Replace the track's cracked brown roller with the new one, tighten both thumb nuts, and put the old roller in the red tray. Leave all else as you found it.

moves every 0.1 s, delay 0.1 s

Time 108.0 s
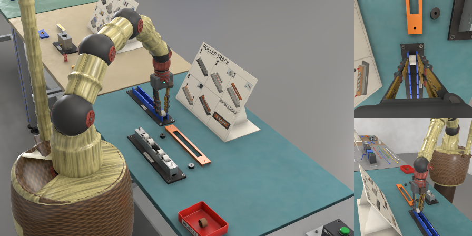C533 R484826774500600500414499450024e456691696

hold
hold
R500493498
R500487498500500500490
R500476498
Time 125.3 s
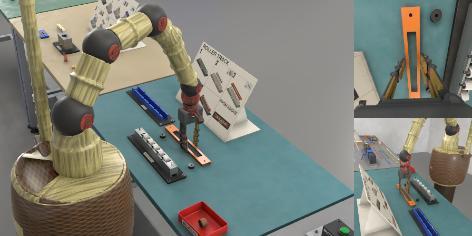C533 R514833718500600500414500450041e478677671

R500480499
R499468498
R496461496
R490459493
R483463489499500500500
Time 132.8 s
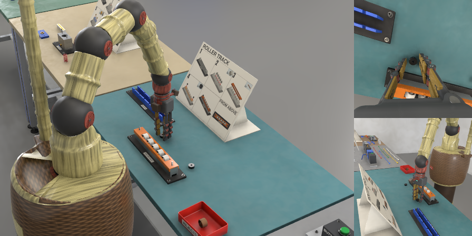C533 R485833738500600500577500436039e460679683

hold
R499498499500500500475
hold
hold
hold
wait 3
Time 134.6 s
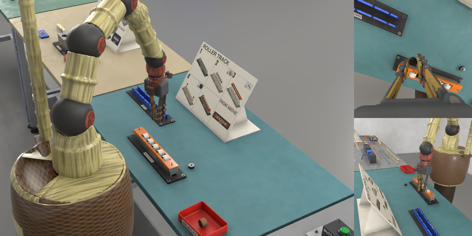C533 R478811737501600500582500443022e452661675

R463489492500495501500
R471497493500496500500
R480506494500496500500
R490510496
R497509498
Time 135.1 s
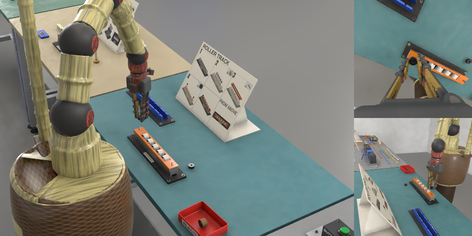C533 R461808734501600500586499450022e443656673

R500504499
hold
hold
R499503499
R499508500
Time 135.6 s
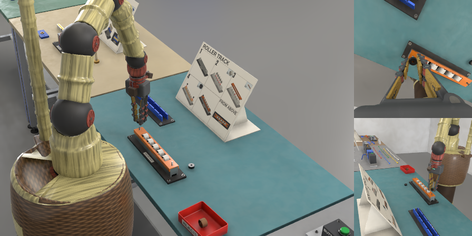C533 R461811733500600500587500450022e443658674

R500509499
R500506499
R500505499
R499504498
hold
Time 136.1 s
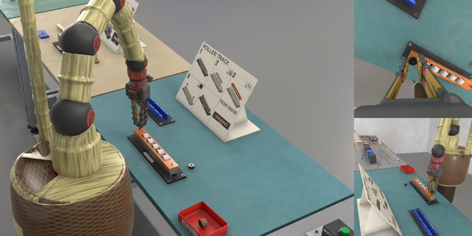C533 R461816734500600500587500450022e444661676

hold
hold
R500501499
R500504499
R499505498
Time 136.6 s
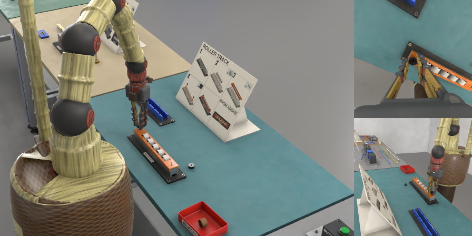C533 R461818734500600500587500450022e444662677

R499504499500504500500
R499502498500523500500
R499501499501544500500
R499501499501554500500
R499500499500556500500
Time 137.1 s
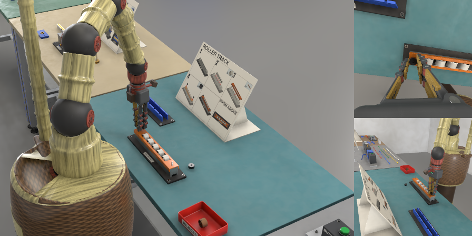C533 R461819734500600500558500419022e444663678

R499500499500556500500
R499500499501556500500
R499500499501557500500
R499500499500557500500
R499500499500557500500
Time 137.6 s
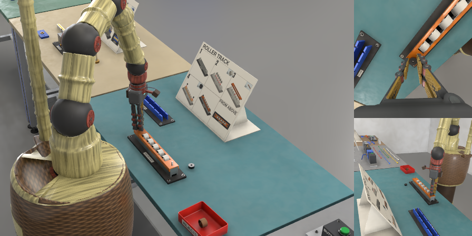C533 R461819734500600500460500408022e445664678

R498500499501557500500
R498500499501556500500
R498500499501556500500
R499500499500557500500
R499500499500557500500
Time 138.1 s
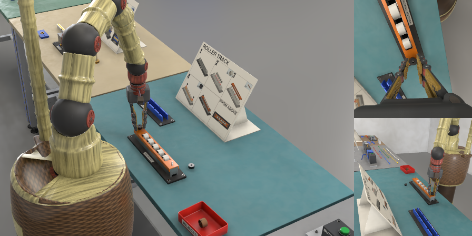C533 R461819734500600500401500488022e445664678

R499500499501557500500
R499500499501557500500
R499500500501556500500
R499500500500556500500
R499500500500557499500
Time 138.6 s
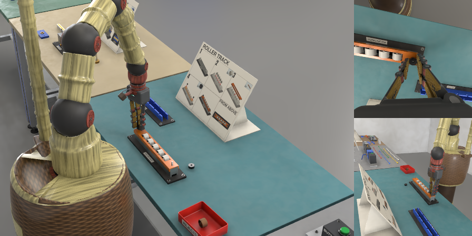C533 R461819733500600500439500579022e445664678

R499500500500557499500
R499500499501556500500
R499500499501556500500
R499500499501557500500
R499500499501557499500
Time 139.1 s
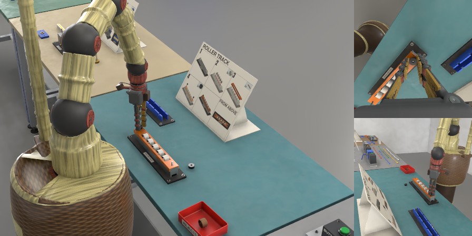C533 R461819734500600500537500593022e445664678

R499500499500557499500
R499500499500557500500
R499500499501557500500
R499499499501553499500
R499499499500533500500
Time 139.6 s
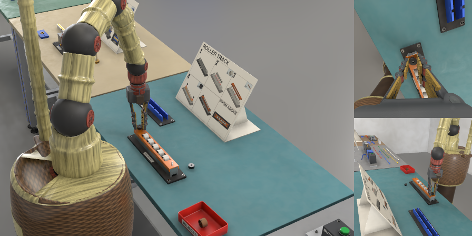C533 R461819734500600500599500515022e445664678

R499499499500512500500
hold
hold
R499499499500500500510
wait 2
R499499499501497500500
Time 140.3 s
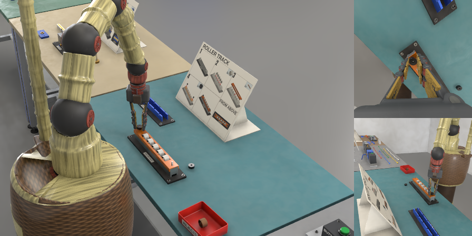C533 R461819734500600499600500496023e445664678

R499499498501490500500
R500498497500481500500
R500498498500465500500
R500498499500452500500
R499498499500446500500
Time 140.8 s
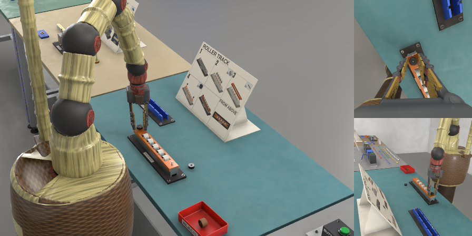C533 R461820734500600500597500526033e445664678

R499498499500444500500
R499498498500444500500
R500498498500444500500
R500498498500444500500
R500498499500444500500
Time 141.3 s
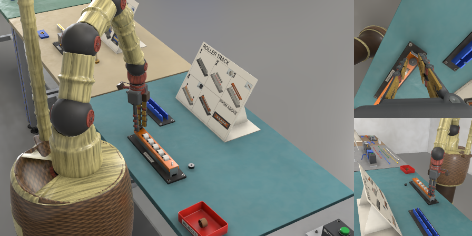C533 R461820734500600500528500596033e444664678

R499499499500444500500
R499499499500444500500
R500498498500444500500
R500498498500444500500
R500498499500444500500
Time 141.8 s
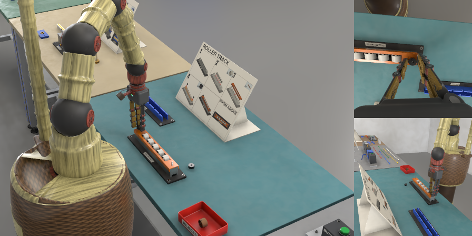C533 R461820734500600500431500573033e444664678

R499498499500444500500
R499498499500444500500
R499498498500444500500
R500498498500444500500
R500498499500444500500
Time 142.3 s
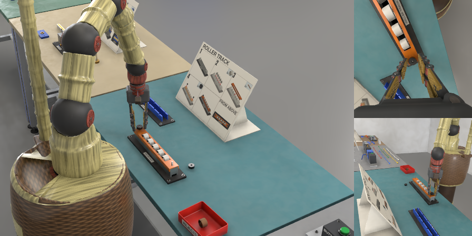C533 R461820734500600500403500477033e445664678

R500498499500444500500
R499498499500444500500
R499499499500444500500
R499499499500444500500
R500498498500444500500
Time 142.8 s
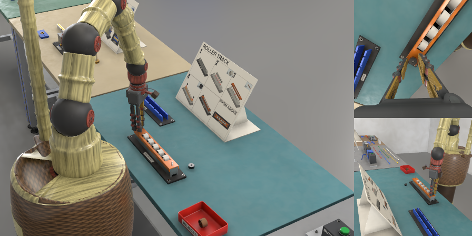C533 R461820734500600500470500405033e445664678

R500498498500444500500
R500498498500444500500
R499498499500448500500
R499498499501467500500
hold
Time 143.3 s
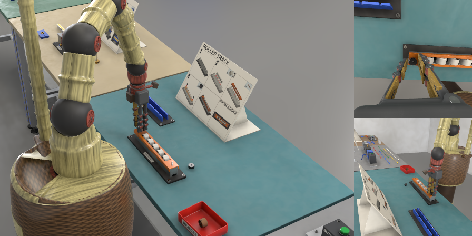C533 R461820734500600499566499425033e444664678

hold
R500498499500500500500
hold
hold
R499498498500501500482
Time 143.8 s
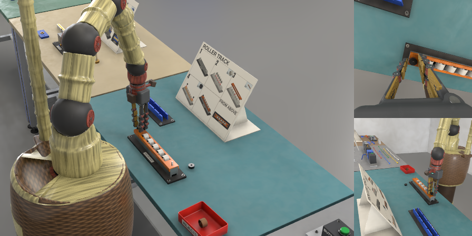C533 R461820734500600500574500432033e445664678

hold
R500498498500501500500
R500498499500503500500
R500498499500510500500
R500498499500519500500
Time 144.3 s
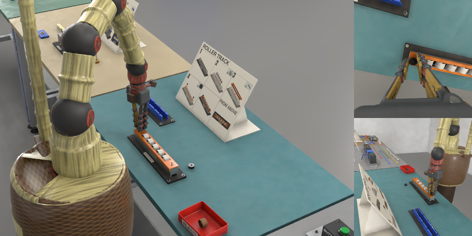C533 R461820734500600500571500429023e445664678

R500498499500534500500
R500498499500547500500
R500498499500554499500
R500498499500555499500
R499498499500555500500
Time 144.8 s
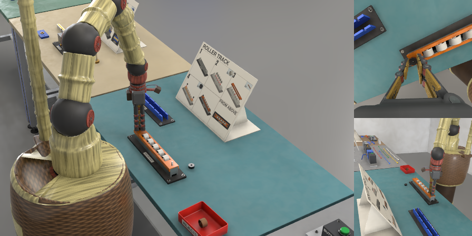C533 R461820734500600500502500400023e445664678

R499498499500555500500
R499498499500555500500
R499498499500555500500
R499498499500555499500
R499498499500555499500
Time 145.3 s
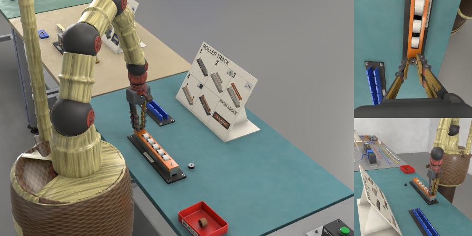C533 R461820734500600500416500446023e445664678

R499498499501555500500
R499498499501555500500
R499498499501555500500
R499498499500555500500
R499498499500555500500
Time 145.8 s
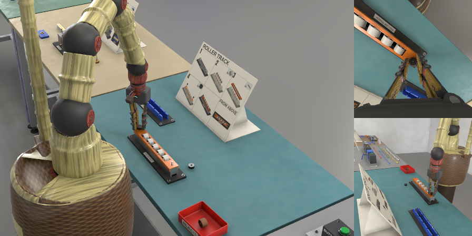C533 R461820734500600500410500543023e445664678

R499498499500555499500
R499498499500555499500
R499498499501555499500
R499498499501555500500
R499498500500555500500
